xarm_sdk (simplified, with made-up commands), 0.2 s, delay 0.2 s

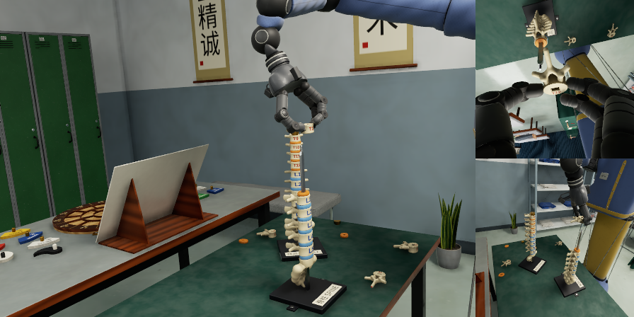R 572 137 459, -44 11 -89, -47 -87 13, 31, tips 0 -29 159, 15 28 161, -15 20 159. Base. Camera 303 1237 596, 39 -90 -18, -92 -38 -7
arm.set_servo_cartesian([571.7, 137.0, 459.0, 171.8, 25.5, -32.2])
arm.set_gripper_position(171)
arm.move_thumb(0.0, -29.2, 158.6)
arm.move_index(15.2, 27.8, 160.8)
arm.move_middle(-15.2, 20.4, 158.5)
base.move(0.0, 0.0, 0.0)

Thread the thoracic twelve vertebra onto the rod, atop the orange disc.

arm.set_servo_cartesian([584.7, 158.8, 443.1, 172.0, 25.3, -31.9])
arm.set_gripper_position(89)
arm.move_thumb(0.0, -24.9, 157.1)
arm.move_index(15.2, 20.7, 159.1)
arm.move_middle(-15.2, 20.5, 158.7)
base.move(0.0, 0.1, 0.0)
